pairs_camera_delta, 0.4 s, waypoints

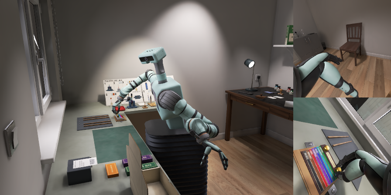R -273 138 1981, 3 97 25, -82 17 -55, 9, tips 12 28 104, 21 49 105, 5 50 105. L 296 303 967, -16 93 -33, -94 -4 34, 81, tips 13 10 103, 18 -89 104, 3 -90 105. Base. Camera 649, -2 -97 -24

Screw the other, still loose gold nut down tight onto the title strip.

R: position x=+0 y=+2 z=-2 rotation rx=+0.4 ry=+23.0 rz=+6.0 grip=-9 thumb thumb_x=+2 thumb_y=+9 thumb_z=-3 index index_x=-2 index_y=-6 index_z=-2 middle middle_x=+0 middle_y=-6 middle_z=-3 | L: position x=+0 y=+0 z=+0 thumb thumb_x=+0 thumb_y=+0 thumb_z=+0 index index_x=+0 index_y=+0 index_z=+0 middle middle_x=+0 middle_y=+0 middle_z=+0 | base forward=+0 left=+0 turn_left=+0.0
